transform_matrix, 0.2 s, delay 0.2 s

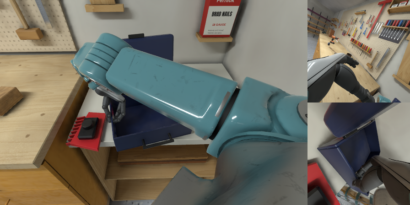R 466 -243 1071, -32 47 -82, -63 -75 -19, 0, tips 15 35 124, 21 50 125, 4 51 124. L 454 -11 1435, 51 -79 -33, -85 -52 -8, 96, tips 15 12 123, 21 -106 124, 4 -106 125. Camera 81 -61 1537, 50 -53 -69, -73 -69 0
right matrix: 0.709 -0.630 -0.317 0.466 -0.461 -0.754 0.469 -0.243 -0.534 -0.187 -0.825 1.071; gripper: 0.000; thumb: 0.015 0.035 0.124; index: 0.021 0.050 0.125; middle: 0.004 0.051 0.124
left matrix: 0.103 -0.853 0.512 0.454 -0.324 -0.515 -0.793 -0.011 0.940 -0.085 -0.330 1.435; gripper: 0.096; thumb: 0.015 0.012 0.123; index: 0.021 -0.106 0.124; middle: 0.004 -0.106 0.125

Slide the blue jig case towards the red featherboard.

right matrix: 0.703 -0.644 -0.302 0.471 -0.471 -0.740 0.480 -0.233 -0.533 -0.195 -0.823 1.071; thumb: 0.024 0.073 0.103; index: 0.018 0.023 0.109; middle: 0.005 0.038 0.117
left matrix: 0.103 -0.853 0.512 0.454 -0.323 -0.515 -0.794 -0.010 0.941 -0.084 -0.329 1.435
